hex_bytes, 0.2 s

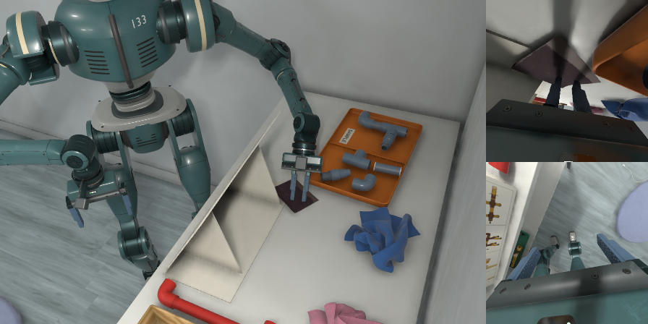R -402 815 746, 0 100 0, -96 0 -29, 110. L 94 929 888, -16 73 -66, 97 1 -23, 22. Base. Camera 1726, -5 66 75, 100 7 0

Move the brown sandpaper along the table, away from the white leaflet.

8008008008008008000007BE7FC7B17F97FB823CD8800800800
